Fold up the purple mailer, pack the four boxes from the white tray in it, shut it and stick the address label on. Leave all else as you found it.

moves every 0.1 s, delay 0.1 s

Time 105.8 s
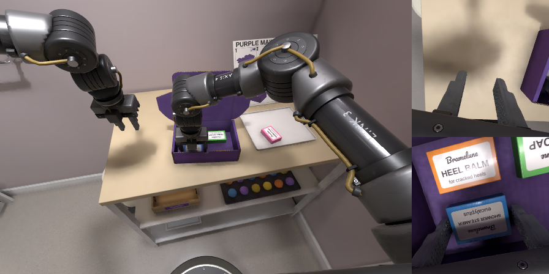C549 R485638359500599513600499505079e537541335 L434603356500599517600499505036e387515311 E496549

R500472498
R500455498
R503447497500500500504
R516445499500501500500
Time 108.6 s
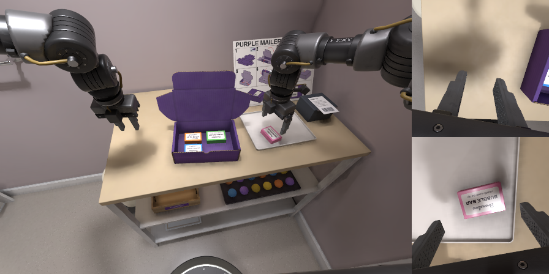C549 R564621379513599506541500409101e591530332 L434603356500599517600499505036e387515311 E496549

R504523499499499500500
R505531499
R504531500500499500500
R504526501
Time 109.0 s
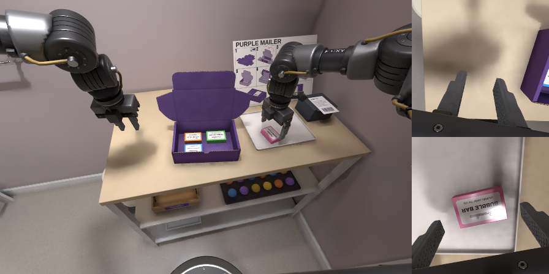C549 R565630379513599505542499409101e591535333 L434603356500599517600499505036e387515311 E496549

R503520500501500500460
R502512500500500500460
R500506500500500500460
R500501500
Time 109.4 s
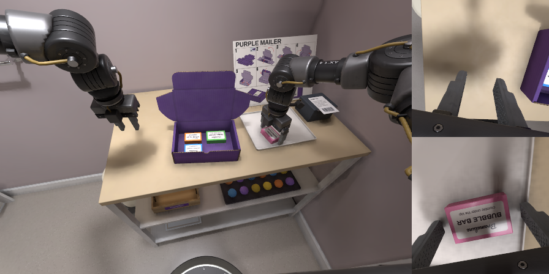C549 R566637379513599505542499409087e591540334 L434603356500599517600499505036e387515311 E496549

R500499500500500500460
R500496500500500500460
R500493500500500500490e500492499
R500486500500500500490
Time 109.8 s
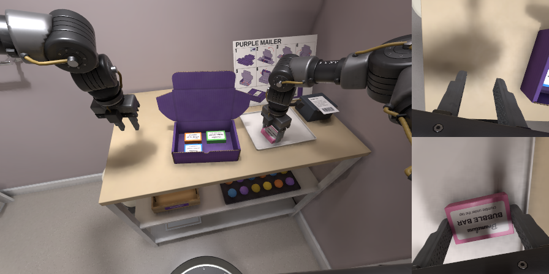C549 R566636379513599505542499409074e591540334 L434603356500599517600499505036e387515311 E496549

R500479500500500500490
R499470500
R499466499
R500475500
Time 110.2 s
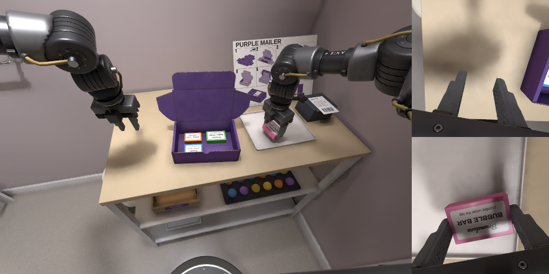C549 R566626379513599505542499409074e592533332 L434603356500599517600499505036e387515311 E496549

R500489500
R500499500
hold
hold
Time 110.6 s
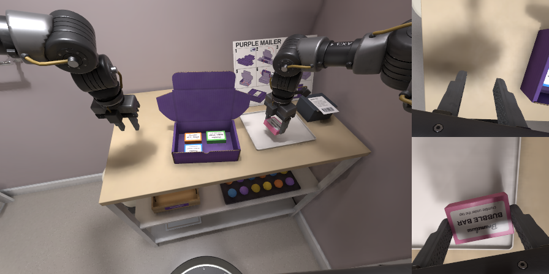C549 R566624379513599505542499409074e592531332 L434603356500599517600499505036e387515311 E496549

hold
hold
R494478497500495500500
R487459493500488500500
